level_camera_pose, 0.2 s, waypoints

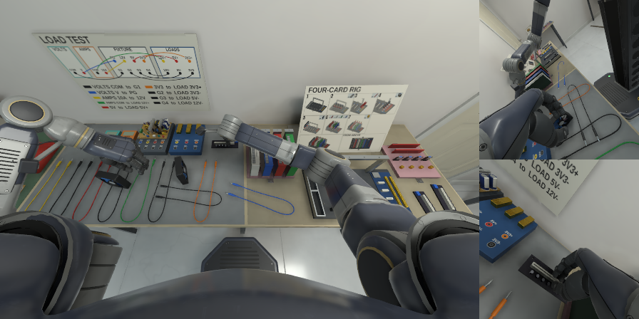R -50 568 459, -1 100 0, -5 0 100, 3, tips 15 38 124, 23 56 125, 6 55 126, -10 40 60, -21 39 54. L -327 439 243, 1 100 0, -100 1 0, 23, tips 15 -28 124, 24 -65 125, 6 -66 125, -10 -40 66, -21 -39 60. Base. Head 0 57. Camera 647, 0 84 54, 100 0 0
R488642365499600500495500600003t500500500i500500500m500500500r500500500l500500500 L418610311501600500400501500023t500500500i500500500m500500500r500500500l500500500 B500500500 E500500

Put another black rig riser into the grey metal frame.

R492631359499600500489500599000t502518493i499492497m499491496r500500498l500501498 Lt500501500m500501500l501500499 E499500
